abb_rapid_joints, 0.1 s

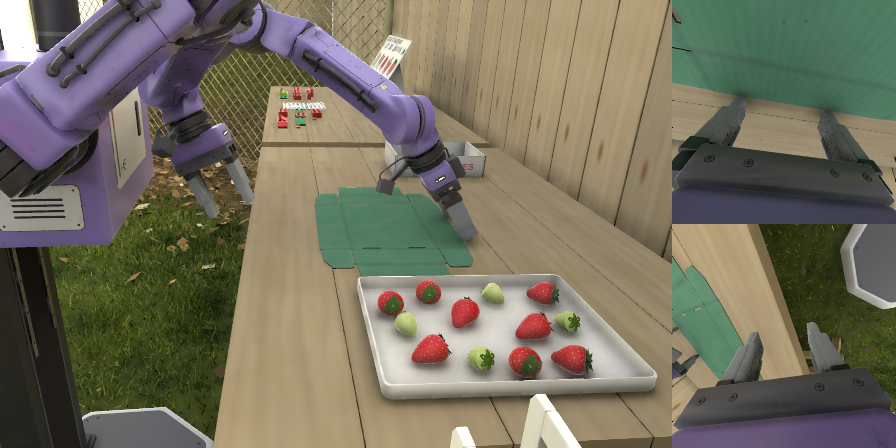R joints 130 12 78 138 -56 -92 72, 282 -15 57, 41 -9 -91, -89 20 -42, 58. L joints 120 -16 27 60 -34 -44 63, 683 -22 18, 52 -3 -86, 5 100 0, 94. Torso joints 601. Camera 340 -865 364, 13 92 -38, 99 -13 3
T_ROB_R: MoveAbsJ [129.9,12.1,77.9,138.0,-55.6,-92.3,71.8], vmax, fine, tool0;
T_ROB_R: g_MoveTo 58.0;
T_ROB_L: MoveAbsJ [120.4,-15.6,27.0,60.4,-34.2,-43.6,62.6], vmax, fine, tool0;
T_ROB_L: g_MoveTo 94.0;
Set_torso [600.6];

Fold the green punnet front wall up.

T_ROB_R: MoveAbsJ [129.9,12.1,78.0,138.0,-55.5,-92.3,71.8], vmax, fine, tool0;
T_ROB_L: MoveAbsJ [128.7,-15.5,26.7,74.9,-36.7,-36.1,64.9], vmax, fine, tool0;
